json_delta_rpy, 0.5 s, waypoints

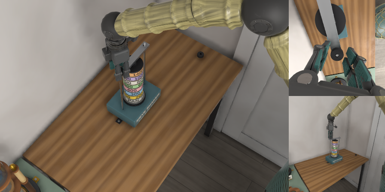R 772 -287 348, 0 0 -100, -68 73 0, 44. Camera 444 425 1458, 16 -49 -86, -95 -32 0

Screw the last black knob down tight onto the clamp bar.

{"arm": {"position": {"x": -3.1, "y": -1.6, "z": 20.6}, "rotation": {"roll": 0.0, "pitch": 0.0, "yaw": -0.1}}}
